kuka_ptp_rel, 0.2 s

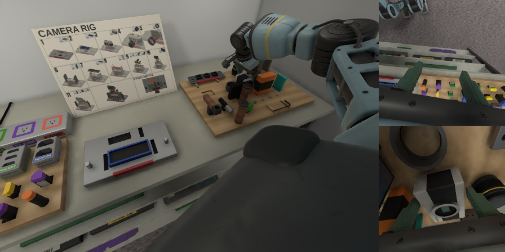R joints 131 65 -120 59 80 -79 99, 511 -700 58, -9 -40 -91, 98 -22 0, 87. L joints 153 62 -91 126 -61 103 -138, 365 269 268, 0 0 -100, 42 91 0, 70. Torso joints 365. Base. Head -42 48. Camera 188 -52 464, 50 -44 -74, -66 -75 0

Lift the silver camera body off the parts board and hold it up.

R: PTP_REL {A1 -1.67, A2 -0.23, A3 0.21, A4 -0.49, A5 0.19, A6 1.35, A7 0.31}
L: PTP_REL {A1 0.02, A2 -0.03, A3 0.01, A4 0.03, A5 0.03, A6 0.00, A7 0.05}
